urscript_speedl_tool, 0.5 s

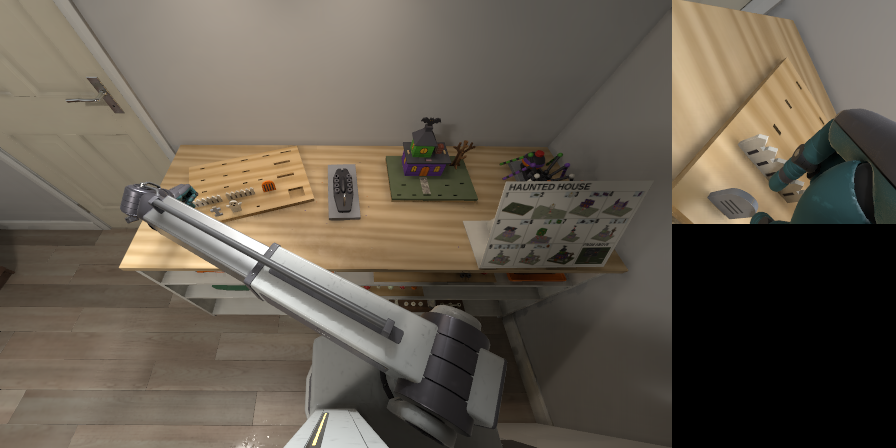R -492 710 521, 29 95 9, -30 0 96, 2, tips 21 30 122, 21 66 123, 5 29 74, -8 26 70, -18 29 63. Base. Head 0 57. Camera 799, 0 84 54, 100 0 0

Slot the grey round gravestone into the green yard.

speedl(in_tool([0.015, 0.004, 0.042, -0.01, 0.00, -0.02]), a=5)
rq_move(250)
set_thumb([0.000, 0.000, 0.000])
set_index([0.000, 0.000, 0.000])
set_middle([0.000, 0.000, 0.000])
set_ring([0.000, 0.000, 0.000])
set_little([0.000, 0.000, 0.000])
set_base([0.000, 0.000, 0.000])
set_head([0.00, 0.00])
